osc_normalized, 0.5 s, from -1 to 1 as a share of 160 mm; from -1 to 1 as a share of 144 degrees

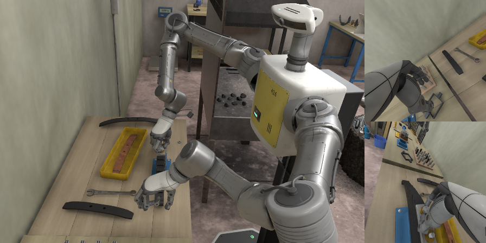R 467 -205 145, -1 -3 -100, 74 67 -2, 10, tips 17 32 123, 18 70 124, 7 47 80, -11 44 71. L 541 194 234, 0 0 -100, -98 18 0, 50, tips 13 -17 134, 26 -84 135, 7 -84 135, -11 -44 72. Base. Camera 624 849 939, -19 -83 -52, -98 19 5

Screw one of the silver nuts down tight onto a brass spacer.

[0.011, 0.008, 0.009, 0.003, -0.002, 0.143, 1.00, 0.007, 0.046, -0.015, 0.010, -0.040, -0.016, 0.000, 0.000, 0.000, 0.000, 0.000, 0.000, 0.001, 0.008, -0.002, 0.000, 0.000, 0.000, 0.03, 0.000, 0.000, 0.000, 0.000, 0.000, 0.000, 0.000, 0.000, 0.000, 0.000, 0.000, 0.000, 0.000, 0.000, 0.000]
